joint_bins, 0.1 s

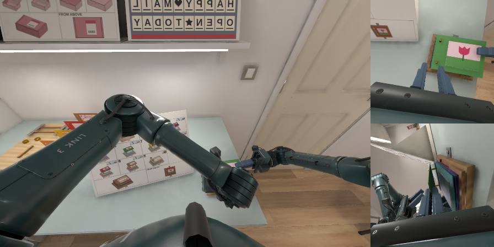R joints 69 45 -118 59 4 84 -42, 436 -206 67, -22 97 -15, 2 -15 -99, 4. L joints 89 -8 -108 109 -121 91 126, 341 -82 113, 49 6 -87, 10 -99 -1, 24. Torso joints 438. Base. Head 4 39. Camera 115 6 557, 78 5 -63, 7 -100 0

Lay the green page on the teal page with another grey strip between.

127 127 128 126 128 128 127 0 128 128 128 128 128 128 128 55 128 128 128 128 128 128
